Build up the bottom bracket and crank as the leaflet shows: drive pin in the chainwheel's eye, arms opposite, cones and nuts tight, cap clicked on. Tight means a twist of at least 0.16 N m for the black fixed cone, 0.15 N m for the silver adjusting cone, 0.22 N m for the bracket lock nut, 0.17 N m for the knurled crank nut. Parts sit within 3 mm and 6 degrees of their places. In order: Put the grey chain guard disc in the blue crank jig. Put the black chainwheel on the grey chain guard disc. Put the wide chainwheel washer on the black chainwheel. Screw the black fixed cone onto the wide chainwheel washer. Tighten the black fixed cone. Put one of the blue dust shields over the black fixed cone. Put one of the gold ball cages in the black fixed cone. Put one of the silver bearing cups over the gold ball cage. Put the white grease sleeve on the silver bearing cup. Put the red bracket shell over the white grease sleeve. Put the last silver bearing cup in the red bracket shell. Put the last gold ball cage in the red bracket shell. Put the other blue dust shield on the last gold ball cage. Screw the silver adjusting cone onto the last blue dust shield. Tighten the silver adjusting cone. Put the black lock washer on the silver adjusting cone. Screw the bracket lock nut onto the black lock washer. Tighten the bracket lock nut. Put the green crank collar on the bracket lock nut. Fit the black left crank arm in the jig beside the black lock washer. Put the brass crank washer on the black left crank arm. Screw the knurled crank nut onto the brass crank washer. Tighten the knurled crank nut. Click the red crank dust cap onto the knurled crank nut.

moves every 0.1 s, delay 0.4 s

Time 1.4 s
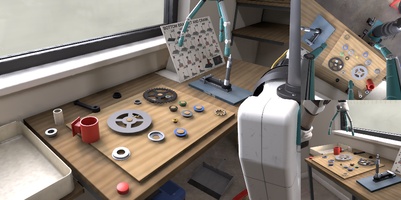C527 R552559465500600500439500421175t500404700i583548700m417548700e640499454

R500499498
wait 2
R500500499e501500503
Re502497503
hold
Re502494503
Re502492503
Re503489503
Re502488504
Re502488504
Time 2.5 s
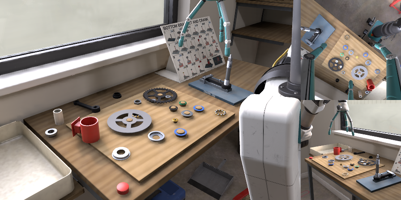C527 R552559465501600500439500421175t500404700i583548700m417548700e640498454

Re502486505
Re503485505
Re502483505
R500500498e502482505
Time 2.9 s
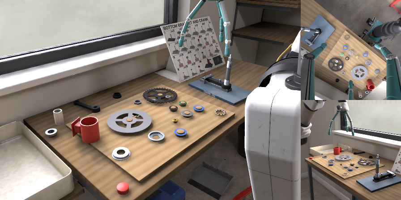C527 R552559465500600500439500421175t500404700i583548700m417548700e640494455

Re502481505
Re501481505
Re501481505
Re501481506
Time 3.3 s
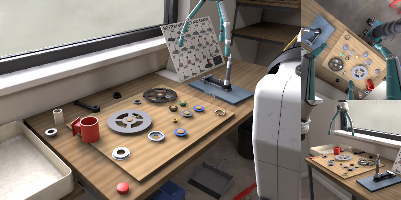C527 R552559465500600500439500421175t500404700i583548700m417548700e640488455

Re501480506
Re500480506
Re500480506
Re499481507
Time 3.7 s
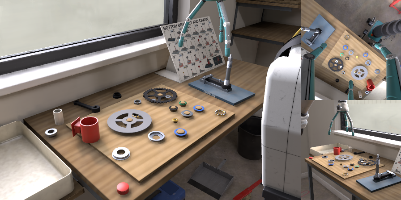C527 R552559465501600500439500421175t500404700i583548700m417548700e640480456

Re499481507
Re499481507
Re498481507
Re498481507
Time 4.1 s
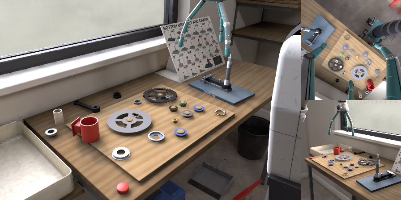C527 R552559465501600500439500421175t500404700i583548700m417548700e639473458

Re498481508
Re497481508
Re497481508
Re496481508
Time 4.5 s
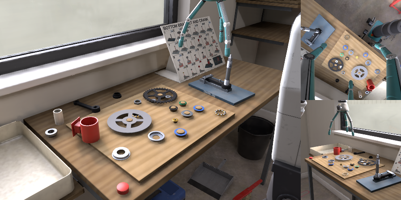C527 R552559465501600500439500421175t500404700i583548700m417548700e638465459

Re496481508
Re495482509
R501498498e495482509
Re494481509
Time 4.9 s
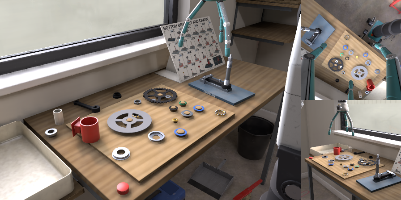C527 R552559465501600500439500421175t500404700i583548700m417548700e636458462

Re493481509
Re492481509
Re493484509
Re494486508
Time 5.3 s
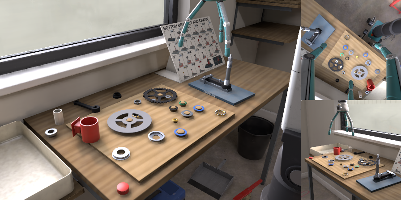C527 R552559465501600500439500421175t500404700i583548700m417548700e633450464

Re496489507
R500498499e497491506
Re497493505
Re498494504
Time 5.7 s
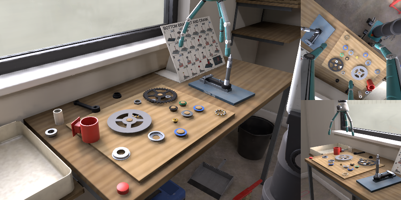C527 R552559465501600500439500421175t500404700i583548700m417548700e629443467

Re499495504
R500498498
Re501498503
R500498498
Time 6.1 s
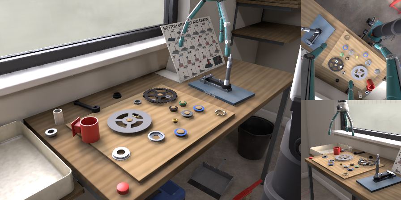C527 R552559465500600500439500421175t500404700i583548700m417548700e627439468

hold
hold
hold
hold
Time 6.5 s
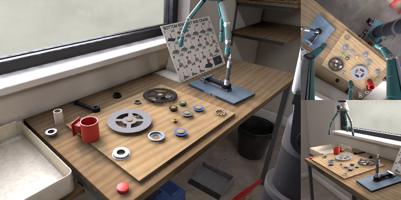C527 R552559465500600500439500421175t500404700i583548700m417548700e625437469

R501498500
R503497502
R507497506501499501500
R510497510e525513503
R514497513501498502500e532519503
R516497515500497502500e537523503
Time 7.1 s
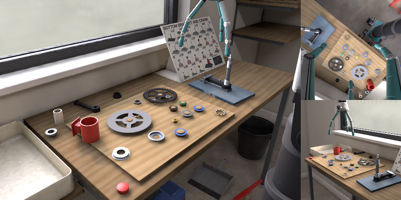C527 R552559465500600500439500421175t500404700i583548700m417548700e625436469

R518498516500496502500e540529503
R520501516500495502500e542535502
R520504515499494502500e543541502
R519508512498492502500e542550503
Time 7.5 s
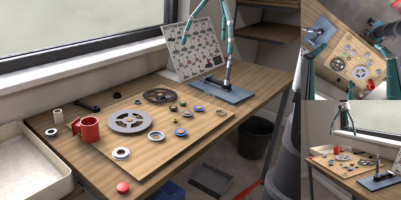C527 R555558468499600500440500420175t500404700i583548700m417548700e631439470

R516511509497491503500e538557503
R512515505497489503500e534562503
R507519500497487503500e528566503
R500522495496484503500e518572505
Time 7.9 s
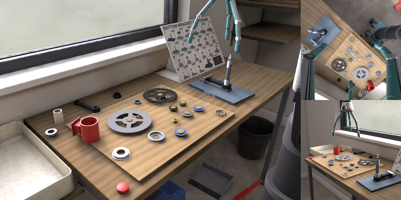C527 R562559475496600499445497416175t500404700i583548700m417548700e645449470

R493524492496483503500e509576506
R484527491496485503500e497577508
R476529492497489502500
R468529491497491502500e475571508
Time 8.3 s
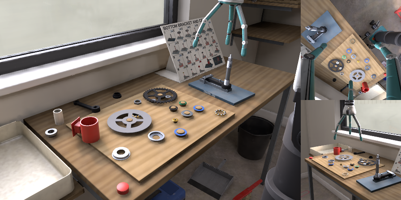C527 R566564476492600494456491410175t500404700i583548700m417548700e656468471

R461528489498492501500e465564509
R456525486499491500500e457557509
R451520483500491499500e449550509
R448515481501489499500e443543508
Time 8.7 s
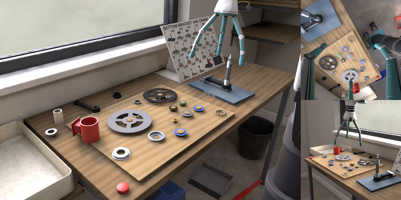C527 R562572474490599489471486405175t500404700i583548700m417548700e657494473

R446510479503488498500e440534508
R447505479504488498500e438527506
R448500479506488498500e439520505
R451496480506488498500e441513503
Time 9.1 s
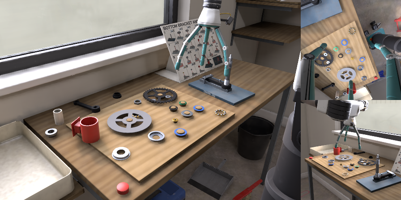C527 R546582470491598485482484403175t500404700i583548700m417548700e643516477

R456493481507489498500e445507502
R461491483507490498500e451503501
R466491485507491499500e457499500
R472491487506493499500
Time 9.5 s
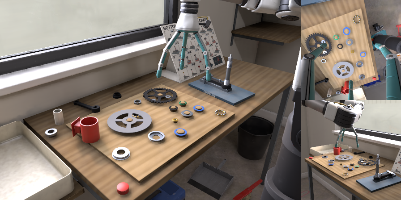C527 R529584464496599488495488401175t500404700i583548700m417548700e622527479

R478491489506494499500
R484492491
R490495494503497500500
hold
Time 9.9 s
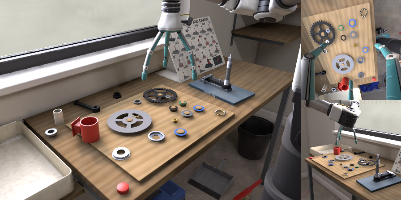C527 R517582460499600494505494400175t500404700i583548700m417548700e603529480

R498498498
hold
hold
hold
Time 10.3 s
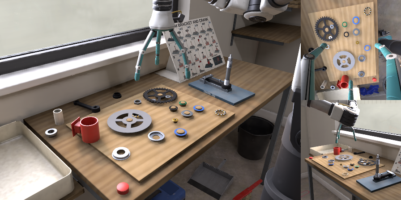C527 R511580458500600499511499401175t500404700i583548700m417548700e595528479

hold
hold
R501498498
R501498497
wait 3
R489499496e492494501
R478502494e481491500
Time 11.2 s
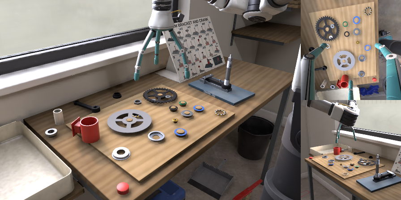C527 R510580458500600500511500401175t500404700i583548700m417548700e594528479

R463512491e468495496
R455525490
R457540490
R461551491
